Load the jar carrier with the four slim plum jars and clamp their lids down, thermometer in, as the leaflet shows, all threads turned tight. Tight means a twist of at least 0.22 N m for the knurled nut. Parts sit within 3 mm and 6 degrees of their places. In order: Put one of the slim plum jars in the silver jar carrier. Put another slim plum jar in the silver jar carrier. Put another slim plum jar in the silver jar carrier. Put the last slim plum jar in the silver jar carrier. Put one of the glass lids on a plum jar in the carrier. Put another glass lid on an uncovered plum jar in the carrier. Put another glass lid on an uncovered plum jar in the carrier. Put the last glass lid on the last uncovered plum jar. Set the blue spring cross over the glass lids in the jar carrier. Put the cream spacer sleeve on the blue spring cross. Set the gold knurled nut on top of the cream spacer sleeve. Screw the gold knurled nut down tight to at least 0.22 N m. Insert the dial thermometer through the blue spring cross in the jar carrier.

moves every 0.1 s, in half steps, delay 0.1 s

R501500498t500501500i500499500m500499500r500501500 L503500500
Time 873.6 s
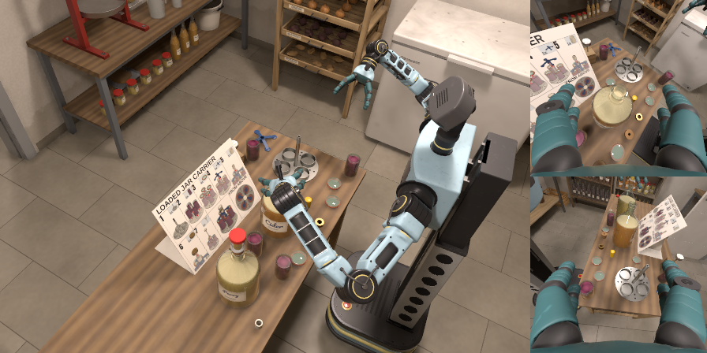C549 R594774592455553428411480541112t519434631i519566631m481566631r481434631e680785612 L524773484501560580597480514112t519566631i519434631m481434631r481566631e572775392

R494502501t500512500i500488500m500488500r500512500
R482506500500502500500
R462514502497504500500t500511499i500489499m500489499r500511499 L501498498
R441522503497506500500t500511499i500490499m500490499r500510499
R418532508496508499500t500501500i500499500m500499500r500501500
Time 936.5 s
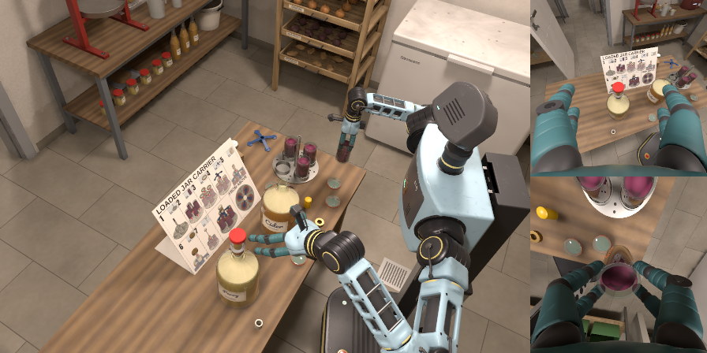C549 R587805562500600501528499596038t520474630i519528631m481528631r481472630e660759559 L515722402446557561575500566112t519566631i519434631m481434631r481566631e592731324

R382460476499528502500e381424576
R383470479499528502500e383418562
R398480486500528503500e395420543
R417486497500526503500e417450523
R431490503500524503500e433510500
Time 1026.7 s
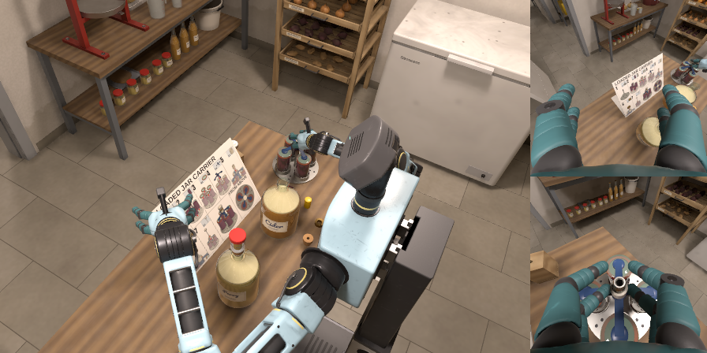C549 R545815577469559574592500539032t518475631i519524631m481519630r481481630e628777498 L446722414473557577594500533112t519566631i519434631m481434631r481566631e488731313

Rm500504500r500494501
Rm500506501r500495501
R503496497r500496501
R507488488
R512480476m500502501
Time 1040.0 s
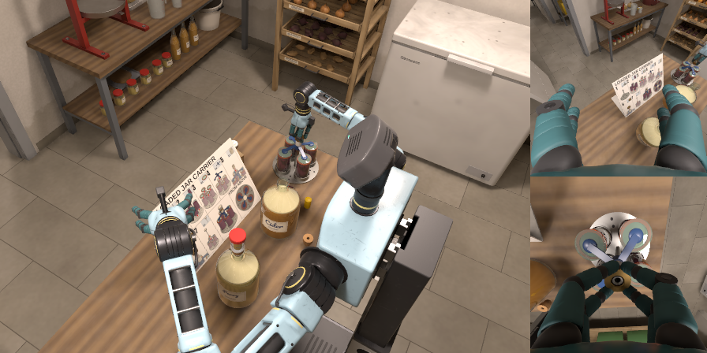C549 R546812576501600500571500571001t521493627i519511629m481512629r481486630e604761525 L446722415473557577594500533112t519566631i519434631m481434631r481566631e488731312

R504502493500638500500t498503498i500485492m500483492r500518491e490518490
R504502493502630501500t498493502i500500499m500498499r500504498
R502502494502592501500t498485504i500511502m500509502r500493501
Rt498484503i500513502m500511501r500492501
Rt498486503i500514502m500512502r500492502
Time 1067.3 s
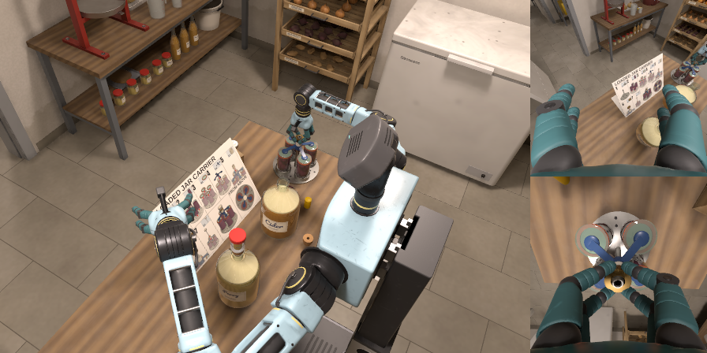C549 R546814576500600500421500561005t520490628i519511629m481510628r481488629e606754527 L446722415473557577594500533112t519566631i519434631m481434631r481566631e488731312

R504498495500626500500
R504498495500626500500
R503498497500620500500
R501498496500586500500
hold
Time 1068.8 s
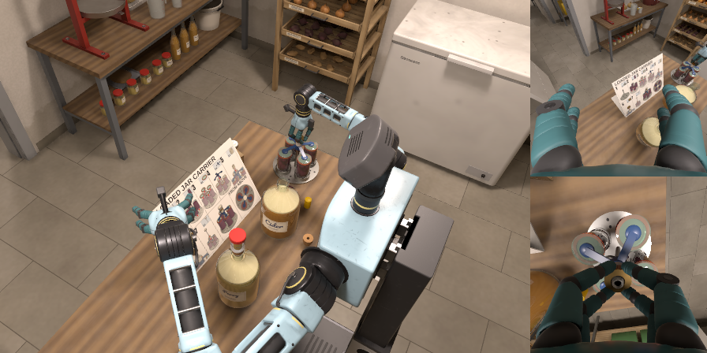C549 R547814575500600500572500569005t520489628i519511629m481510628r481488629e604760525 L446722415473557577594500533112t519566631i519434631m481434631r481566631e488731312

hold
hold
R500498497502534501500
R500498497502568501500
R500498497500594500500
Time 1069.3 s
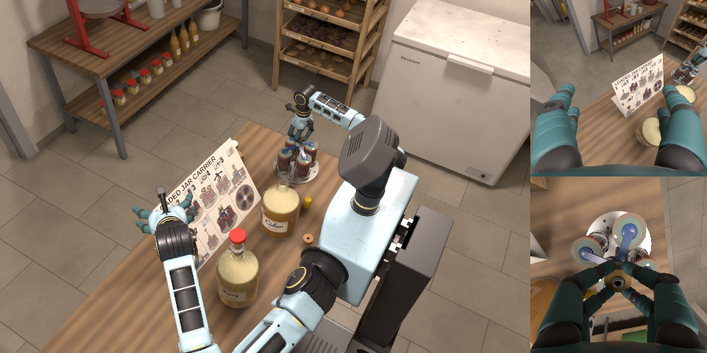C549 R547814575500600500580500560005t520489628i519511629m481510628r481488629e604761525 L447722415473557577594500533112t519566631i519434631m481434631r481566631e488731312

R500498497500596500500
R500498497500568500500t498520490i500467478m500469479r500533478
R500498497500536500500
hold
hold
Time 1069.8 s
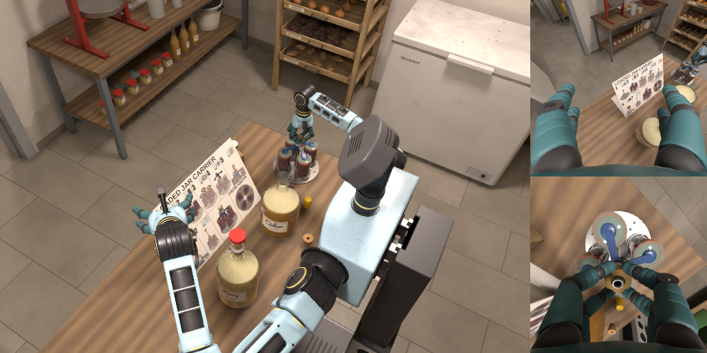C549 R547814575500600500599500514005t520490628i519511629m481510628r481489628e603763523 L447722414473557577594500533112t519566631i519434631m481434631r481566631e488731312

hold
R501498498500542500500
R501498498500578500500
R501498498500576500500
hold
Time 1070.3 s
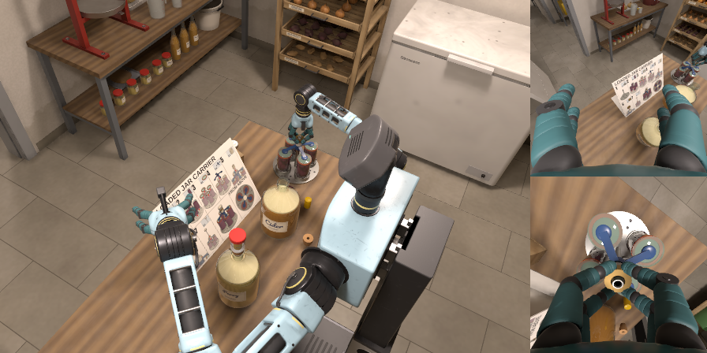C549 R547814575500600500599500487005t520490628i519511628m481510628r481489628e602764523 L446722414473557577594500533112t519566631i519434631m481434631r481566631e488731312

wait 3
Rt499510495i500482491m500482491r500518491
Rt500499500i500499500m500499500r500499500
Rt500498500i500502500m500502500r500498500
Rt500497500i500504500m500504500r500496500
Rt499494501i500507500m500507500r500494500
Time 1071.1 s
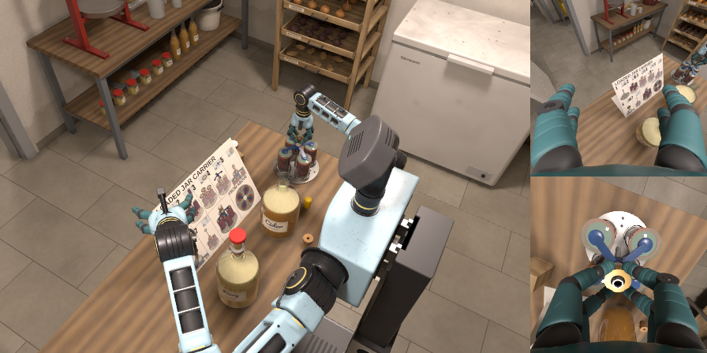C549 R547814575500600500597500477009t521487628i519513629m481513629r481486629e601765522 L446722414473557577594500533112t519566631i519434631m481434631r481566631e488731312

Rt499491502i500510501m500509501r500491501
Rt498491503i500509502m500510502r500491502
Rt499495502m500505502r500495502
R501492498i500502501m500502501r500498501
R501478498
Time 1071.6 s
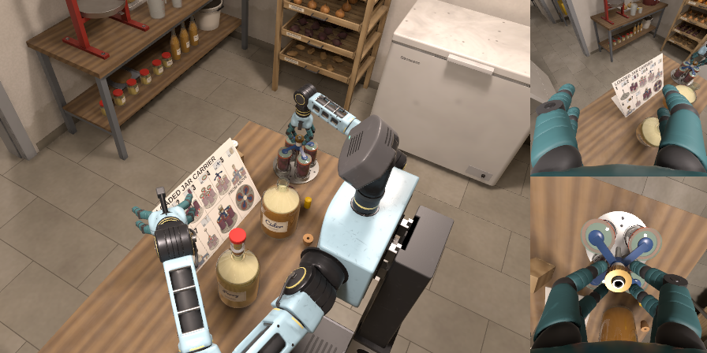C549 R546814575500600500597500476030t519477631i519524631m481523631r481476631e601765522 L446722414473557577594500533112t519566631i519434631m481434631r481566631e488731312

R495460496506496499500i500499500r500501500
R485444493511486499500
R462440487521468496500e500484510
R436446481534446497500
R408458479546430501500t500488500i500512500m500511500r500488500
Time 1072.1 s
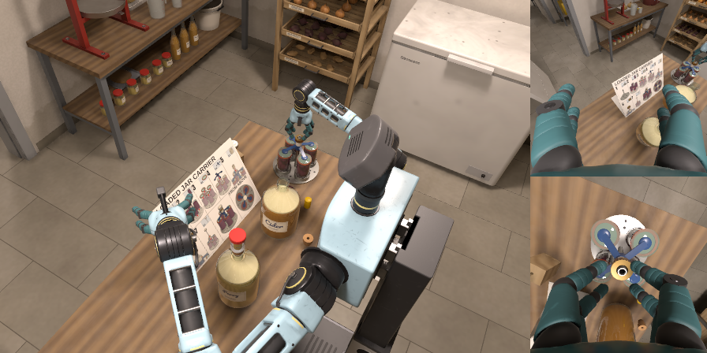C549 R542804574501600508599500487030t519477631i519523631m481523631r481477631e602762524 L447722414473557577594500533112t519566631i519434631m481434631r481566631e488731313

R390474480553420507500t500485500i500516500m500515500r500484500
R380490482555420514500
R376504484554422519500i500507500
R375516489551428526500r500497500
R377524493547434531500
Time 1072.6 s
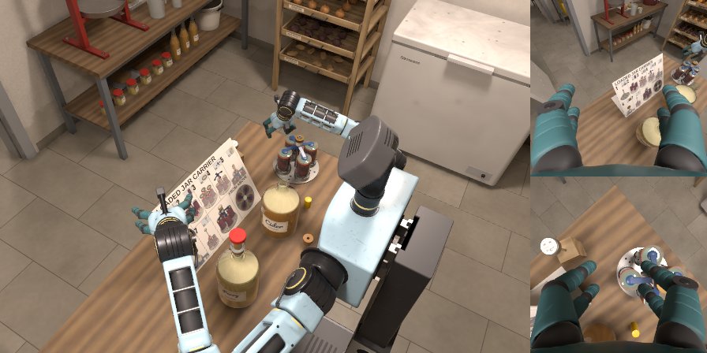C549 R517801572481589542590499543059t519462631i519538631m481537631r481462631e599765523 L446722414473557577594500533112t519566631i519434631m481434631r481566631e488731313

R384528493543444533500e491524482
R394528494539452534500
R410524494532460534500
R427520492524468530500
R447514493518478522500
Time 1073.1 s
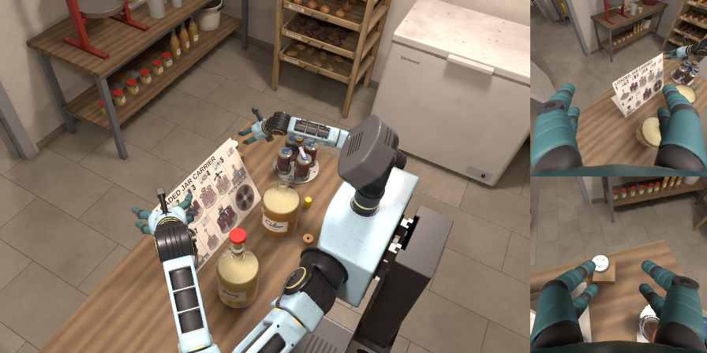C549 R493806571445567551568500574060t519462631i519538631m481538631r481462631e595770519 L446722414473557577594500533112t519566631i519434631m481434631r481566631e488731312

R464510494513486516500
R478506498508492512500
R490504500
R496502502502498504500
hold
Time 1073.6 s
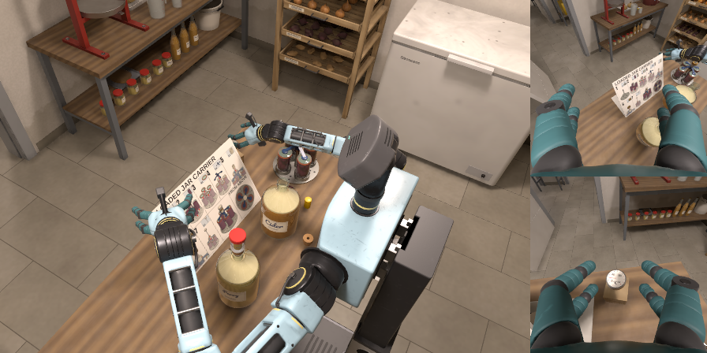C549 R485807571435557550561500579060t519462631i519538631m481538631r481462631e594772517 L446722414473557577594500533112t519566631i519434631m481434631r481566631e488731312

hold
hold
R494510501
R486524504
R477538509
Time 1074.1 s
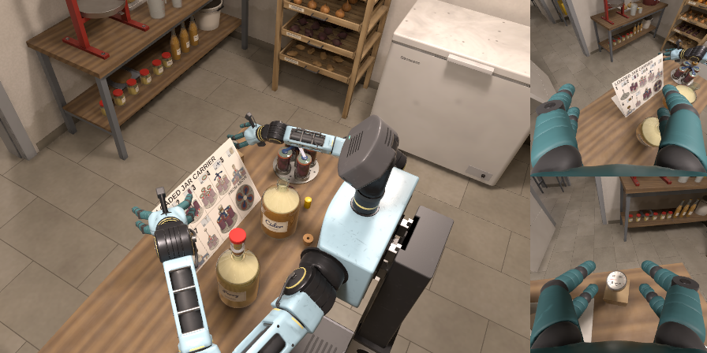C549 R484809571434556550561500580060t519462631i519538631m481538631r481462631e592773517 L446722414473557577594500533112t519566631i519434631m481434631r481566631e488731312

R473546514
R473548514
R477542512
R484532510
R491522508
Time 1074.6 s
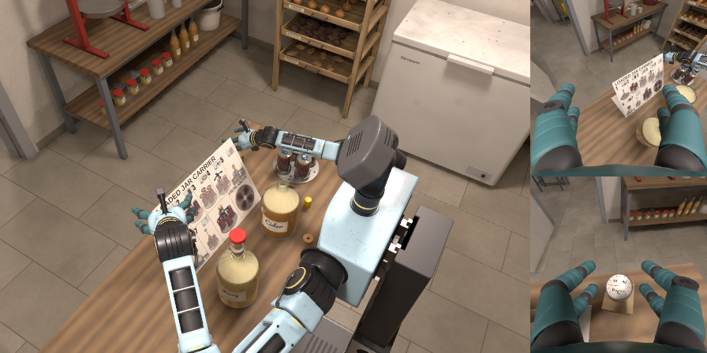C549 R478819574434556550561500580060t519462631i519538631m481538631r481462631e583774514 L446722414473557577594500533112t519566631i519434631m481434631r481566631e488731312

hold
hold
hold
Rt500506500i500494500m500494500r500506500
Rt500502500i500496500m500496500r500504500
Rt500512498i500481497m500481497r500519497
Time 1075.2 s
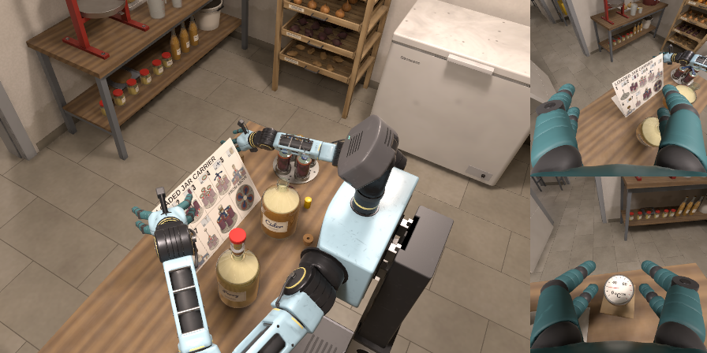C549 R478820575434556550561500580055t519465631i519536631m481536631r481464631e581774514 L446722414473557577594500533112t519566631i519434631m481434631r481566631e488731312

Rt500505500i500495500m500495500r500505500
Rt500505500i500496500m500496500r500504500
Rt500506499i500490498m500489498r500512498
Rt500516496i500475492m500474492r500527492
Rt500518494i500471488m500468488r500532488
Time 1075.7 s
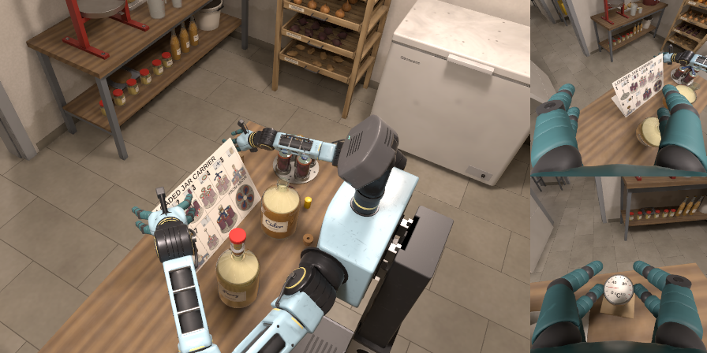C549 R478820575434556550561500579030t519475630i519522630m481528631r481473631e581774514 L446722414473557577594500533112t519566631i519434631m481434631r481566631e488731312

Rt500495501i500510502m500500501r500500501
Ri500520506r500499500
Rt500488504i500521507
hold
R501496498m500498500r500502500
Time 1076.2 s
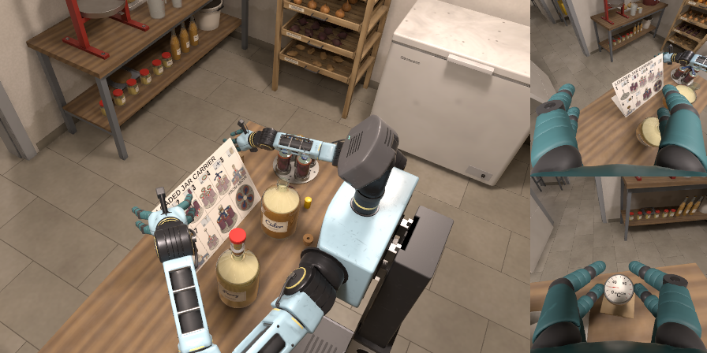C549 R478820575434556550561500579035t519474631i519525631m481529632r481471631e581774514 L446722414473557577594500533112t519566631i519434631m481434631r481566631e488731312

R501484498m500497499
R501468498
R503444500r500503500e513482519
R504424501m500497499
R513404500r500504499
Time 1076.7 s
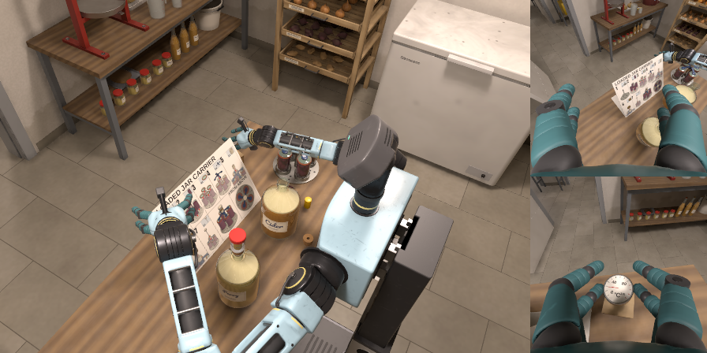C549 R478814575434556550561500579037t519473631i519527631m481528631r481471632e584772516 L446722414473557577594500533112t519566631i519434631m481434631r481566631e488731312

R527396501500502500500
R565400506500508500500r500504499
R600412510500512500500m500496500r500504499
R628422511500512500500e618452529
R638428512500512500500r500504499e628432527
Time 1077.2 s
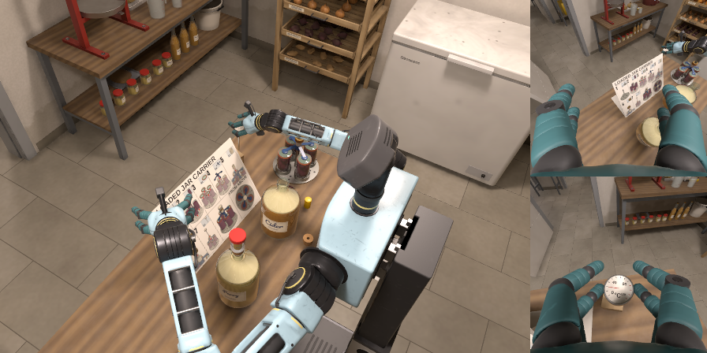C549 R489794576437556553565500576037t519473631i519527631m481528631r481472631e600766522 L446722414473557578595500533112t519566631i519434631m481434631r481566631e488731312

R640430511500512500500e632408522
R638432512500512500500m500495499e625386514
R627436506498512499500r500505499e610410494
R615440501498512499500e591468468
R607446502498514499500e569520450
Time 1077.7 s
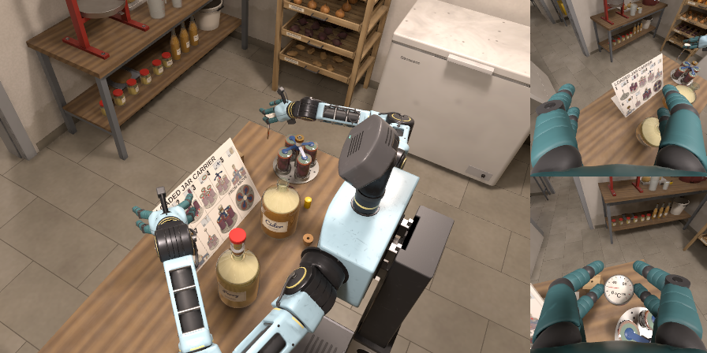C549 R519779578441556559571501570037t519473631i519527631m481528631r481472631e626749522 L447722414473557578595500533112t519566631i519434631m481434631r481566631e488731312

R603454507501516498500e555540445
R589462508501516498500m500494498e541534453
R572472507501514498500
R549482504
R530490501500508500500r500506499
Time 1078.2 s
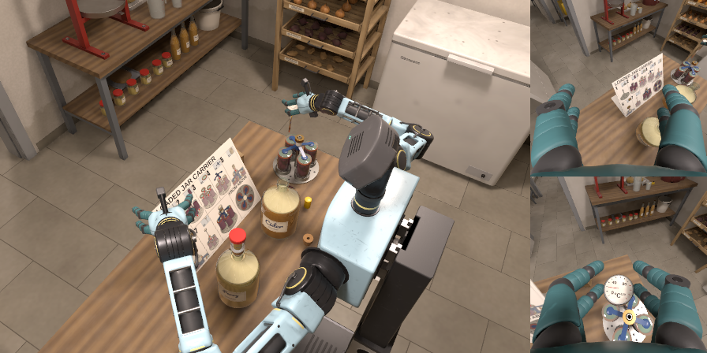C549 R538771579447556564577500563037t519473631i519527631m481528631r481472631e635756512 L447722414473557577594500533112t519566631i519434631m481434631r481566631e488731312

R517496501
Rm500494499
R506498499
hold
Rr500507499
hold
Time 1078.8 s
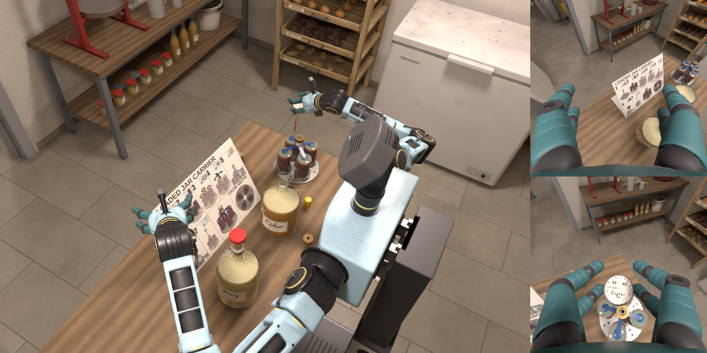C549 R541770579449556565579500561037t519473631i519527631m481528631r481472631e636757511 L447722414473557577594500533112t519566631i519434631m481434631r481566631e488731312

hold
R509502495m500493499
R518506491r500507499
R524512489
R527516489
R522518489m500493500
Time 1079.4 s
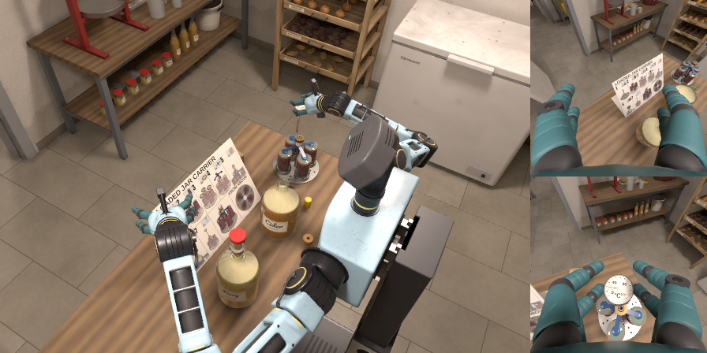C549 R544772578449556565579500561037t519473631i519527631m481528631r481472631e638759507 L447722414473557577594500533112t519566631i519434631m481434631r481566631e488731312

R515518491r500508499
R507516495
R504514498m500492499
R503510500m500492498
R503510500
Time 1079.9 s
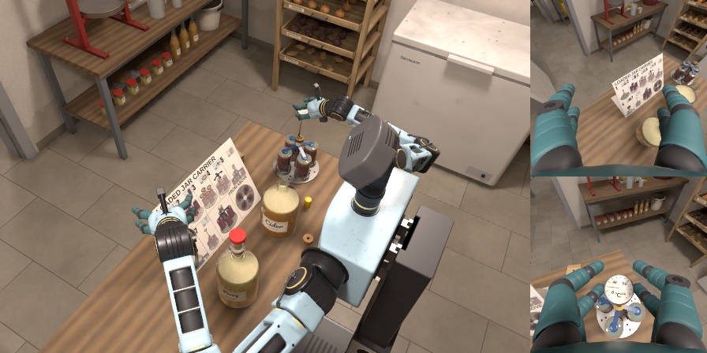C549 R545775577449556565579500561037t519473631i519527631m481528632r481473632e639761504 L446722414473557577594500533112t519566631i519434631m481434631r481566631e488731312

R501508498m500492498
R501508498r500508498
Rm500492498
hold
Rm500491498
R503502500
Rm500491498
